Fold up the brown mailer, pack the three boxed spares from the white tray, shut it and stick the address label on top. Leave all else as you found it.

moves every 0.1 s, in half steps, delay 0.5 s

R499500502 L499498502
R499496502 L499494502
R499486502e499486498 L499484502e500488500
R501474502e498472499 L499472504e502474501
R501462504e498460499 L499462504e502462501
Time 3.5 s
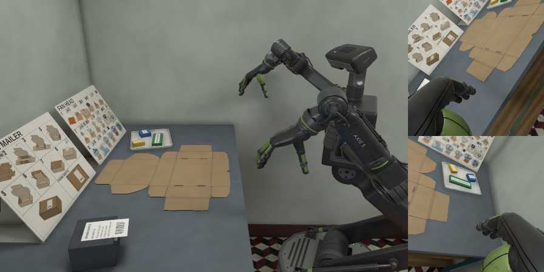C522 R556589598499600500411499547096t515488623i521606624m504606625r487607622l472604602e617565649 L554605450500600501588500453096t515512623i521394624m504394625r487393622l472396602e623610436

R499454504e499456496 L501452502e500456500
R499448504e500454494 L501446502e494452500
R499450502e500456494 L499448502e494454500
R499458502e499458496 L499458502e498460499
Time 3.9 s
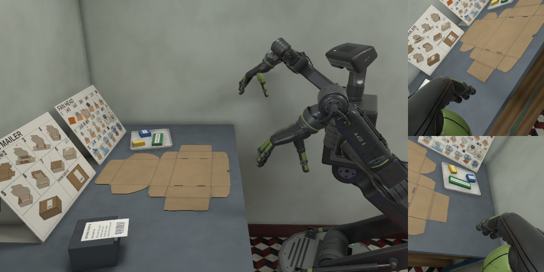C522 R556586598499600500411499547096t515488623i521606624m504606625r487607622l472604602e617562649 L554602450500600501588501453096t515512623i521394624m504394625r487393622l472396602e623607435

R501462502e499460498 L501460502e500462500
R501460502e499460498 L501458502e500460500
R501458502e499460498 L499458504e500460500
R499460502e499460498 L499458504e500460500
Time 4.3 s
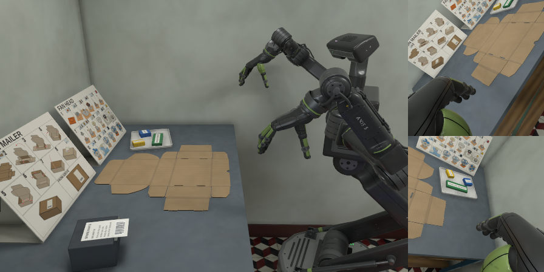C522 R555575598499600500411499547096t515488623i521606624m504606625r487607622l472604602e617552649 L554591450500600501588500453096t515512623i521394624m504394625r487393622l472396602e622597435

R499462502e499460498 L499460502e500462500
R499460502e499460498 L501460502e500462500
R501458502e499460498 L501456502e500460500
R501458502e499460498 L501456502e500460500
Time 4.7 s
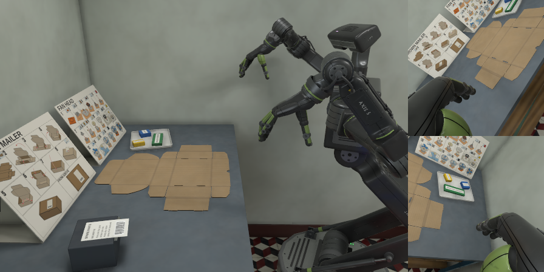C522 R556566598499600500412499547096t515488623i521606624m504606625r487607622l472604602e617543649 L554582450500600501588500453096t515512623i521394624m504394625r487393622l472396602e622589435

R501462502e498462499 L499462502e502462501
R501468504e498464501 L499468502e506466500
R499480504e498474501 L501478502e506476500
hold
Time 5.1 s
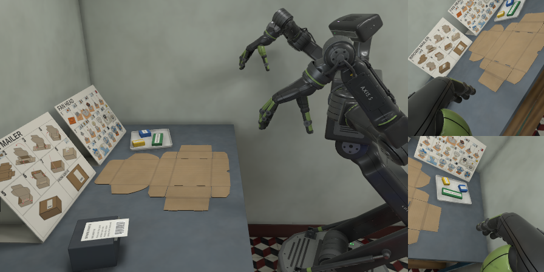C522 R555557598499600500411499547096t515488623i521606624m504606625r487607622l472604602e617534649 L554573450500600501588500453096t515512623i521394624m504394625r487393622l472396602e622580435

hold
R502498501
hold
hold
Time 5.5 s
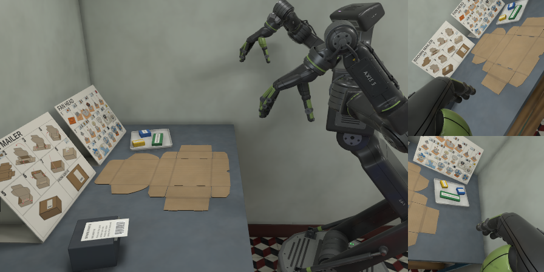C522 R555551598499600500411499547096t515488623i521606624m504606625r487607622l472604602e617527649 L554567450500600501588500453096t515512623i521394624m504394625r487393622l472396602e623572436

B500501502
B499506511
B498515526
B498524541
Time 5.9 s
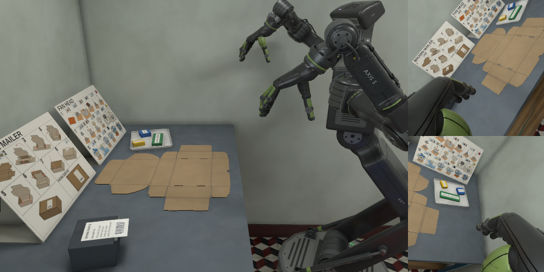C522 R555551598499600500411499547096t515488623i521606624m504606625r487607622l472604602e617527649 L554567450500600501588500453096t515512623i521394624m504394625r487393622l472396602e623572436

B497531553
B495536562
B494539567
B494539568
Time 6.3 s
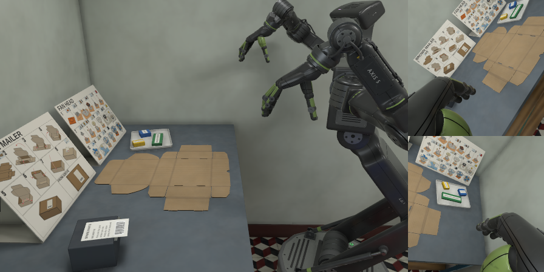C522 R553551593499600500410499543096t515488623i521606624m504606625r487607622l472604602e612526645 L557566445500600500590500456096t515512623i521394624m504394625r487393622l472396602e627572432

B495537565
B496533558
B497526546
B498518532
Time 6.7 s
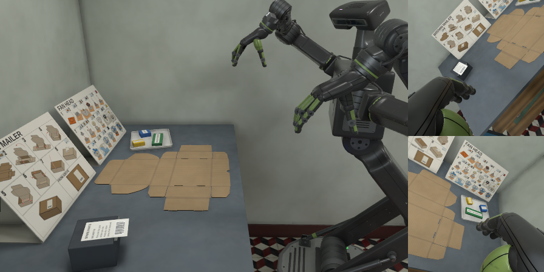C522 R543551557500600500403500526096t515488623i521606624m504606625r487607622l472604602e592526621 L574567413500600501596500474096t515512623i521394624m504394625r487393622l472396602e645572414

B499510517
hold
hold
hold
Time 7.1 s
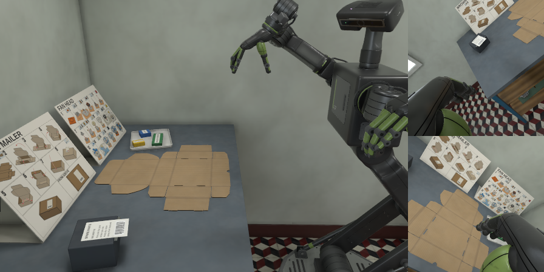C522 R541551524499600500400499509096t515488623i521606624m504606625r487607622l472604602e578527596 L597567387499600501600501491096t515512623i521394624m504394625r487393622l472396602e666572401

hold
hold
hold
hold
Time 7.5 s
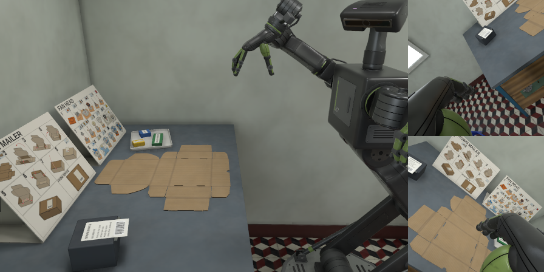C522 R541551519499600500400499506096t515488623i521606624m504606625r487607622l472604602e576527592 L601566384499600500600501494096t515512623i521394624m504394625r487393622l472396602e670572399

hold
hold
hold
R500500500
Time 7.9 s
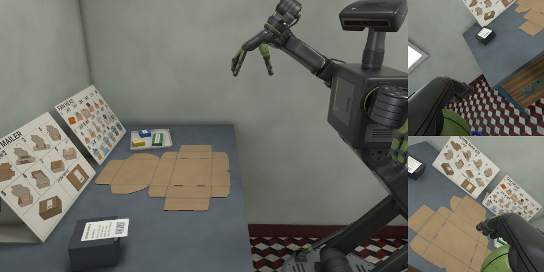C522 R541551518499600500400499506096t515488623i521606624m504606625r487607622l472604602e576526591 L601567383500600501600500494096t515512623i521394624m504394625r487393622l472396602e670572399

R501502496497500497500
R505508491490500493500
R509514484481498486500
R511516474474498480500
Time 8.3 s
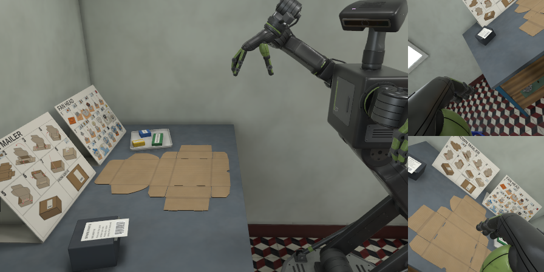C522 R541551519499600500400499506096t515488623i521606624m504606625r487607622l472604602e576526591 L601567384500600500600500494096t515512623i521394624m504394625r487393622l472396602e670572399

R516518467470498475500e486526504
R522518460463500471500e485530508
R527514458455502462500e480542511
R532506455449504454500e478550512
